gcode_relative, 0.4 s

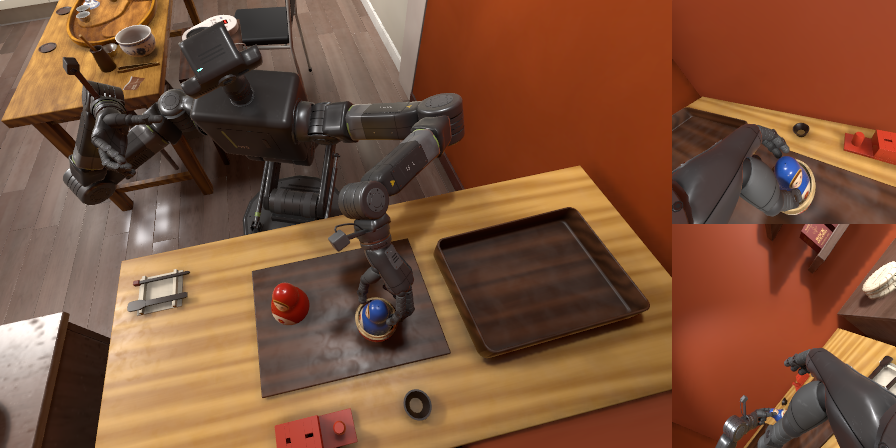R 418 -74 344, 14 99 6, 99 -14 -5, 96, tips 15 -12 123, 21 106 124, 4 106 125, -13 107 122, -28 104 102. L 605 428 136, 41 -19 -89, -42 -91 0, 53, tips 15 -13 124, 24 -81 125, 6 -81 126, -10 -40 60, -22 -41 53. Base. Camera 825 419 795, -52 -14 -85, -18 98 -5

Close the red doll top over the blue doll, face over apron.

T2 G91 G1 X-7.3 Y-39.2 Z48.0 A-0.2 B-0.5 C1.3 S66.5
T2 M100 (thumb) -0.1 2.6 0.0
T2 M100 (index) 0.0 -3.0 0.0
T2 M100 (middle) 0.0 -2.4 0.0
T2 M100 (ring) 0.0 0.2 1.2
T2 M100 (little) 0.0 2.1 1.2
